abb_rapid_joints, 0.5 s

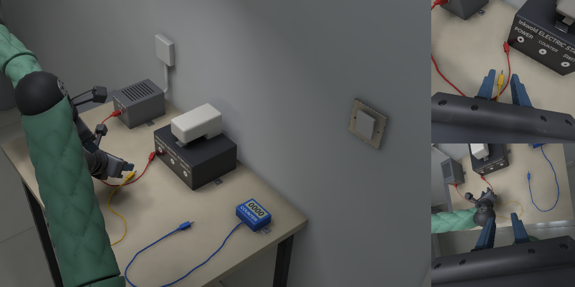R joints 82 16 -57 117 -103 99 70, 626 151 359, 28 40 -87, 44 -86 -26, 30. L joints 100 61 -117 128 -144 94 118, 697 394 65, 54 53 -66, 70 -71 0, 30. Torso joints 584. Camera 689 -754 1082, 18 75 -64, 97 -22 1
T_ROB_R: MoveAbsJ [82.4,16.1,-56.6,116.6,-103.2,98.7,69.6], vmax, fine, tool0;
T_ROB_R: g_MoveTo 30.0;
T_ROB_L: MoveAbsJ [99.5,61.4,-117.3,128.3,-143.5,94.2,117.5], vmax, fine, tool0;
T_ROB_L: g_MoveTo 29.9;
Set_torso [584.4];

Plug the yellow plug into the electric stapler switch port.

T_ROB_R: MoveAbsJ [84.2,15.6,-59.6,115.9,-103.8,97.4,71.9], vmax, fine, tool0;
T_ROB_L: MoveAbsJ [99.4,61.4,-117.3,128.2,-143.6,93.9,117.4], vmax, fine, tool0;
